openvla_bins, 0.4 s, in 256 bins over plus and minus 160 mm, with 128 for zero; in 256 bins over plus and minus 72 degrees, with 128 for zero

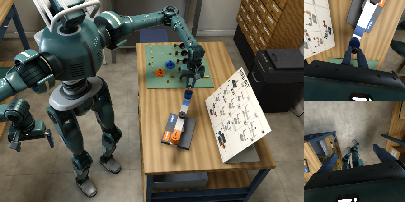R -439 171 1017, -4 68 73, -98 11 -16, 110. L 197 -81 1397, -3 68 73, -99 -11 6, 18. Base. Camera 1182, 4 -67 -74

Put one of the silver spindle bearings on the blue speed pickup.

128 128 128 128 128 128 255 128 129 129 128 128 128 0 128 128 128
